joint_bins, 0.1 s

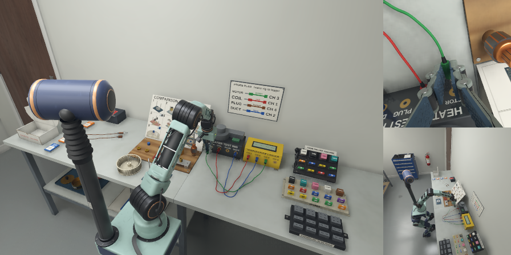R joints 25 32 26 95 -18 44 8, 604 -50 60, 22 0 -97, 1 100 1, 12. Torso joints 283. Base. Camera -459 -379 909, 79 32 -53, 38 -92 0

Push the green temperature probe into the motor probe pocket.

128 129 128 126 128 129 128 0 128 128 128 128
